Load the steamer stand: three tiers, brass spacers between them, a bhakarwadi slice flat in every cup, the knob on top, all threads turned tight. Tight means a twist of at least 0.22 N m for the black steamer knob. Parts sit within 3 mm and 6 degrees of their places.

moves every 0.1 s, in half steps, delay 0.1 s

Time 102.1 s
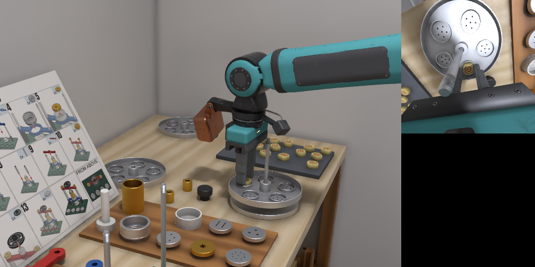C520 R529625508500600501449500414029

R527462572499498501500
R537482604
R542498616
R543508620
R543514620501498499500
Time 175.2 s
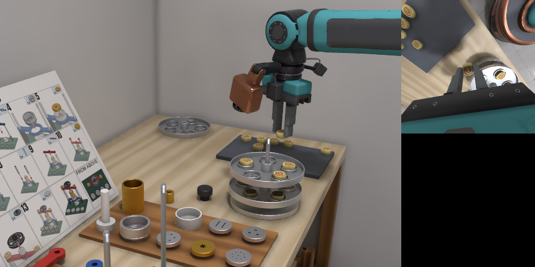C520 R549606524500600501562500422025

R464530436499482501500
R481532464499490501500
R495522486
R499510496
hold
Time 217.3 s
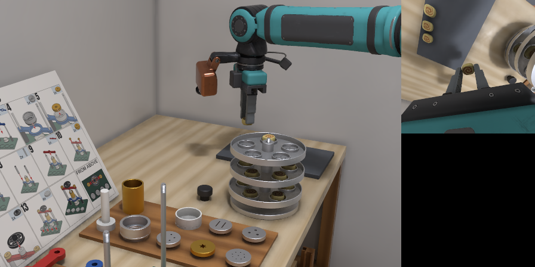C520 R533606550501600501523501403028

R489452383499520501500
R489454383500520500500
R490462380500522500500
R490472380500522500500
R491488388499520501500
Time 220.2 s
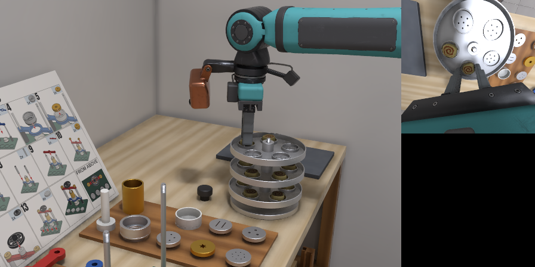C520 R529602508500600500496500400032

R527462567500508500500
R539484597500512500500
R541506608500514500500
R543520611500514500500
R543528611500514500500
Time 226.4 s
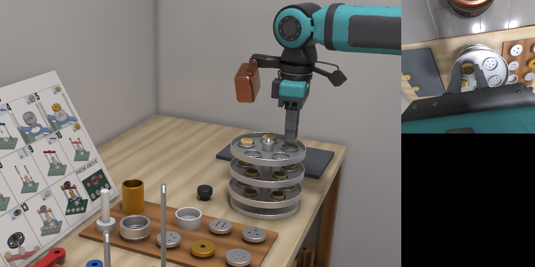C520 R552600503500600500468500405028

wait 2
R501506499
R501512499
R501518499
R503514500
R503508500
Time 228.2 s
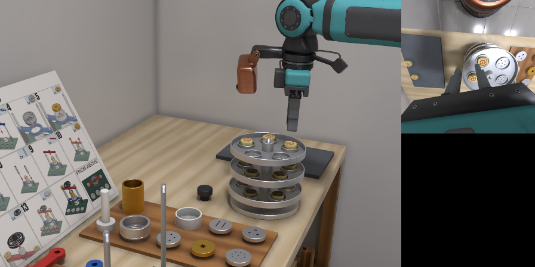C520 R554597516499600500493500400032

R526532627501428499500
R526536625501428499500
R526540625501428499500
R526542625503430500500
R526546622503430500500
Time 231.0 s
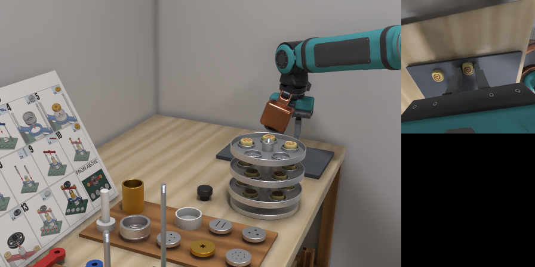C520 R565632580500600500594500465025

hold
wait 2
R501478499
R502456496
R497426479500498500500
R492408459500496500500
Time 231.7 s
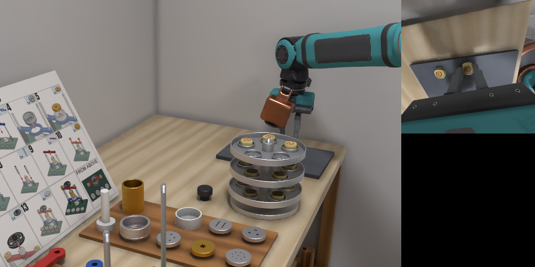C520 R565628579500600500594500465025

R485406430500494500500
R482418411500494500500
R479432395500492500500
R476442390500490500500
R475448385500490500500
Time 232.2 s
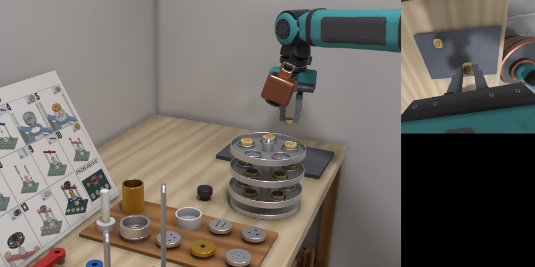C520 R561609562500600500595500469025

R475454382499490501500
R475460382499490501500
R474462381499490501500
R474466381500490500500
R474466378500490500500
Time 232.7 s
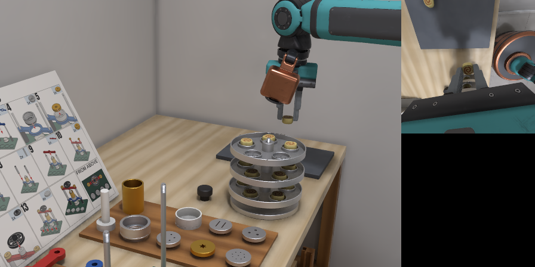C520 R555600535500600500597500477025

R474470378499490501500
R474474378499490501500
R474480378499490501500
R474488378499490501500
R477506387499492501500
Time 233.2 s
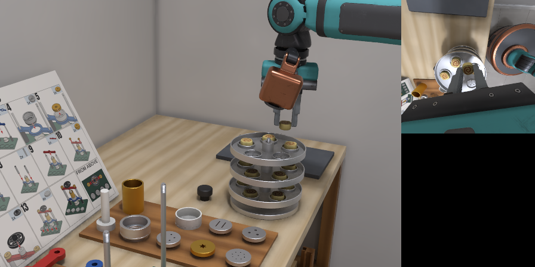C520 R549594507500600500599500485025

R480520403499492501500
R486530437
R493530466
R499520490
hold
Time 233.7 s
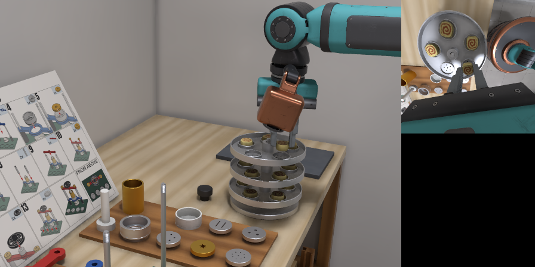C520 R545600491500600500599500489025

R501500499
hold
hold
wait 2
R501506499
R501512499
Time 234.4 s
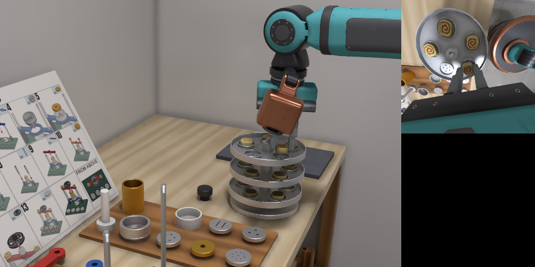C520 R545600491500600500599500489025

R501516499
R501514499
R501510499
R501504499501500499504
hold
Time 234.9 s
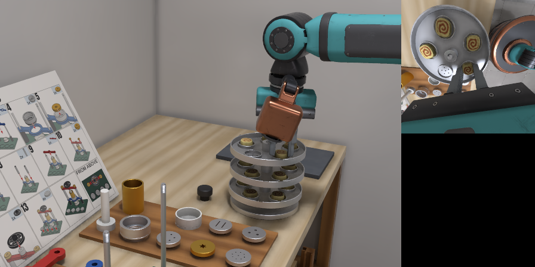C520 R545604491500600500599500489025

hold
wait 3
R501478499
R503458503
R503440530500504503500
R505438563500508503500
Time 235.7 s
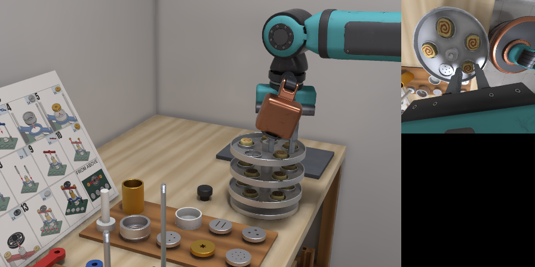C520 R545599491500600500599500489029

R505462595500512500500
R507492612500514500500
R506520621501514499500
R507530622501514499500
R506538621501514499500
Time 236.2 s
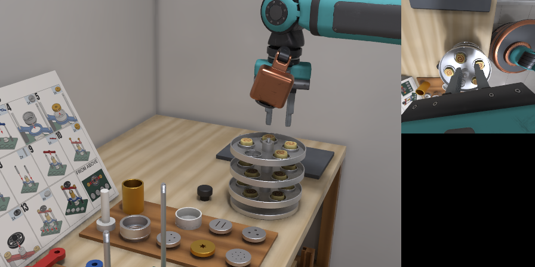C520 R546595512500600500598500481029

R506542621500514500500
R506546618501516501500
R508548617503516500500
R506548615503514500500
R506550615501514499500
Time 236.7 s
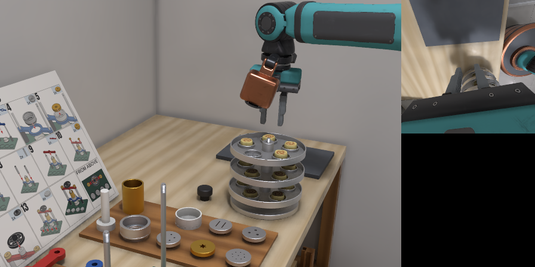C520 R547606542500600500595500468029

R505550614500514500500
R507552612501514499500
R507552612503514500500
R505552611503514500500
R504550604501512501500
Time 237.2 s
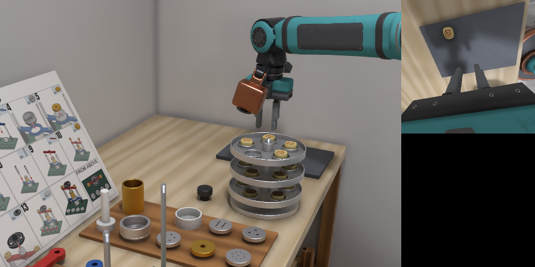C520 R547618569500600500591500458029

R506548591500512500500
R505540565
R503530540503506500500
R502514514503502500500
hold
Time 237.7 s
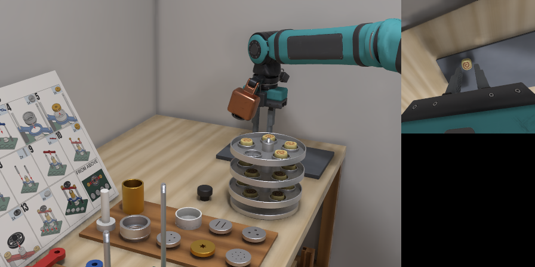C520 R548628585500600499587500452029

R501496499
hold
hold
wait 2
R501506499
R501514499
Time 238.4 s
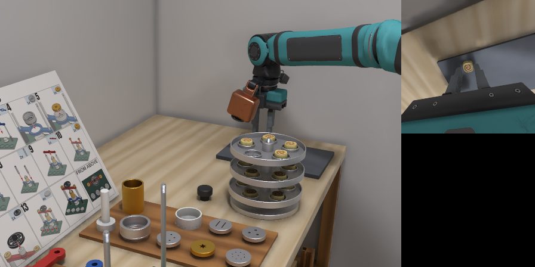C520 R548629586500600500587500451029

R501518499
R500514497500498500500
hold
hold
hold
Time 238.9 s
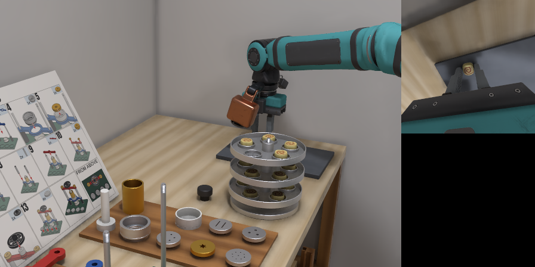C520 R548632586500600500588500452029

R503498497500500500496
hold
hold
hold
R501496499
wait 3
R501482489
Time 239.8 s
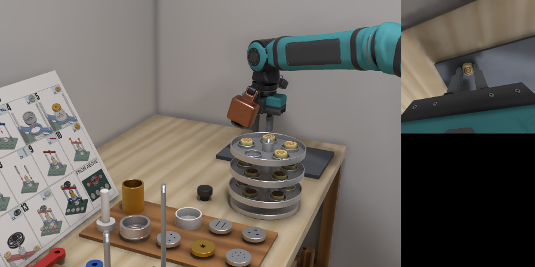C520 R548632586500600500588500452025

R497464476
R492440446
R487430420
R484426401
R483430394
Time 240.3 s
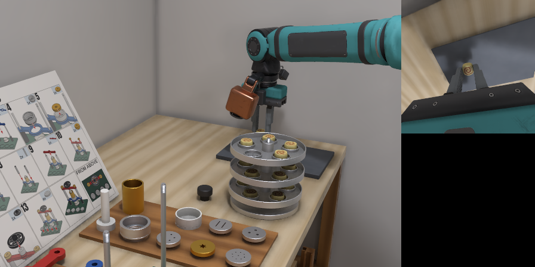C520 R546622575500600500588500452025

R482434390
R481438388
R482440387
R482442387499498501500
R481442386
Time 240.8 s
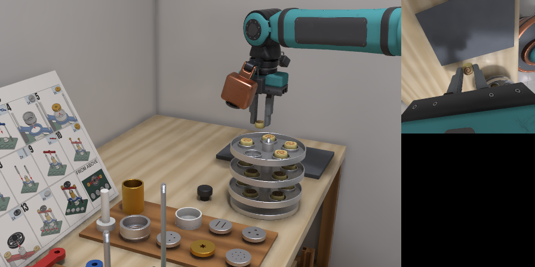C520 R541608550500600501588500452025

R481442386
R481446386
R481448383
R480454381
R480458378
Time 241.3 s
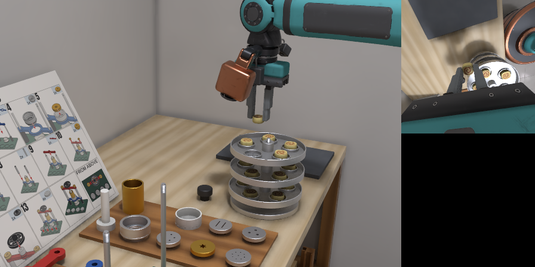C520 R537596524500600500588500453025

R480470378
R481486380
R483514394
R486540416
R492548449
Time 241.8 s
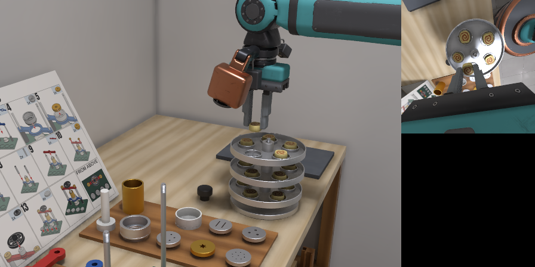C520 R532593498500600501588500453025

R497540476
R500522492
hold
R501500499
hold
